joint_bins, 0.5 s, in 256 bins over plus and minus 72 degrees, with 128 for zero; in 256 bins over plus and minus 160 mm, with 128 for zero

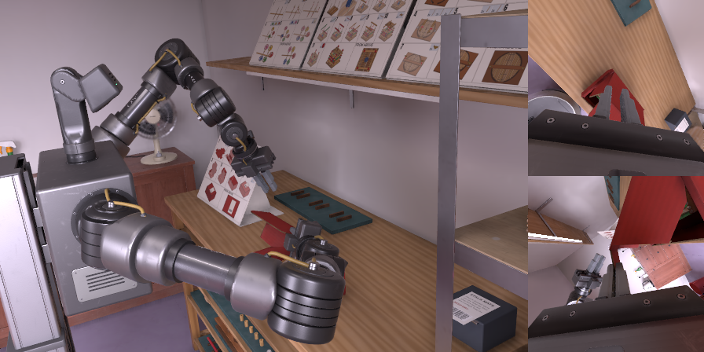R joints 79 55 -104 117 6 17 1, 500 -98 206, 19 98 -11, -35 -4 -94, 2. L joints 133 8 -117 117 -65 5 60, 524 103 266, 45 8 -89, 65 -71 27, 16. Torso joints 690. Base. Camera 38 -1128 720, 34 89 -30, 92 -38 -9

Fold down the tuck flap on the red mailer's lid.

110 125 126 122 151 139 65 1 124 106 145 110 119 144 196 172 128 128 128 128
